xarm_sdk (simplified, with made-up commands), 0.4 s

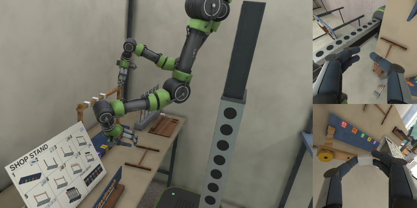R 562 24 370, -7 45 -89, -61 69 40, 28, tips 0 -22 145, 12 23 146, -12 23 146. L 279 405 216, -61 -51 -61, 74 -8 -66, 22, tips 0 20 145, 12 -19 147, -12 -19 146. Base. Camera -123 1290 794, 30 -88 -36, -93 -36 10
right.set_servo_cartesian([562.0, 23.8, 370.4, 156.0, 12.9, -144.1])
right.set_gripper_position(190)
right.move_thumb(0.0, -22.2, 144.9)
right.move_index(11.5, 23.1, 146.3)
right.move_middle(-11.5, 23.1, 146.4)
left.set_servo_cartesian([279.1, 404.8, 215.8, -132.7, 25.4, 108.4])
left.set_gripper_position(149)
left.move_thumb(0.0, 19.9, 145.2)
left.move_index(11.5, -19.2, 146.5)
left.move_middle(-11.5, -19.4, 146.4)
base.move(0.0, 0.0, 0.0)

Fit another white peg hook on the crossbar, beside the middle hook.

right.set_servo_cartesian([583.9, 56.7, 369.1, 162.7, 7.3, -115.5])
right.set_gripper_position(92)
right.move_thumb(0.0, -14.9, 142.6)
right.move_index(11.5, 16.8, 144.7)
right.move_middle(-11.5, 16.8, 144.7)
left.set_servo_cartesian([279.0, 404.8, 215.8, -132.7, 25.4, 108.4])
left.set_gripper_position(147)
left.move_thumb(0.0, 20.2, 145.3)
left.move_index(11.5, -19.0, 146.6)
left.move_middle(-11.5, -19.5, 146.4)
